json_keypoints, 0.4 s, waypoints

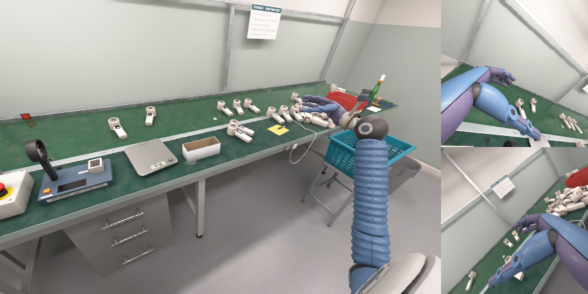R 549 -697 1032, 83 56 -9, 56 -83 2, 116, tips 15 -27 139, 23 111 142, 6 111 142, -11 111 137. L 857 263 1051, 24 -95 -19, -97 -24 -3, 116, tips 15 27 139, 23 -111 142, 6 -111 142, -11 -112 137. Camera 142 -49 1284, 68 -45 -58, -50 -86 8
{"right": {"points": [449.5, -763.9, 1042.9, 510.5, -640.7, 1030.7, 586.8, -753.5, 1034.0], "thumb": [15.0, -27.0, 138.7], "index": [23.1, 110.7, 142.2], "middle": [6.1, 110.9, 142.1], "ring": [-10.6, 111.5, 137.5]}, "left": {"points": [828.3, 377.0, 1073.6, 791.3, 246.3, 1049.0, 923.5, 279.1, 1053.4], "thumb": [15.1, 26.8, 138.8], "index": [23.1, -110.9, 142.2], "middle": [6.0, -110.8, 142.1], "ring": [-10.6, -111.5, 137.5]}}

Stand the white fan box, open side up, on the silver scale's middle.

{"right": {"points": [448.9, -763.0, 1043.8, 509.9, -639.9, 1031.6, 586.2, -752.7, 1035.1]}, "left": {"points": [795.6, 221.7, 1069.9, 757.9, 101.5, 1013.5, 890.2, 131.3, 1026.1]}}
